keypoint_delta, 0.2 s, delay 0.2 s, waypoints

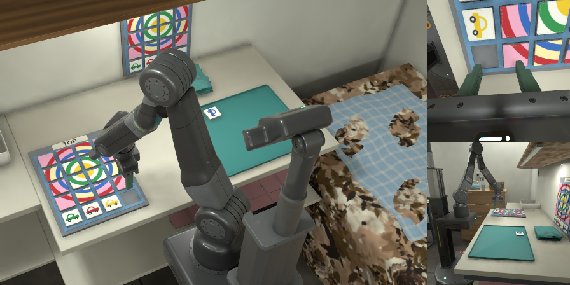R -174 1395 1115, 0 100 0, -47 0 88, 53. Base. Camera 1473, 5 74 68, 100 -7 0

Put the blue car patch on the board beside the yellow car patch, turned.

R560500580500500500500500500 B500501500
